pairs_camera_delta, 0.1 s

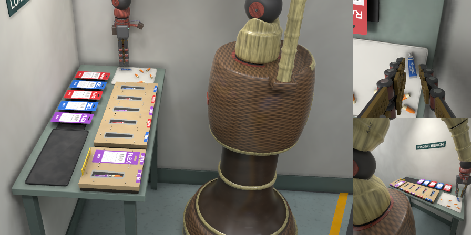R -243 -266 1894, -3 84 54, -11 -54 83, 23. Camera 871, 3 -84 -54

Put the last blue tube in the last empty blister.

position x=+0 y=+3 z=+1 rotation rx=+0.0 ry=-0.8 rz=-0.6
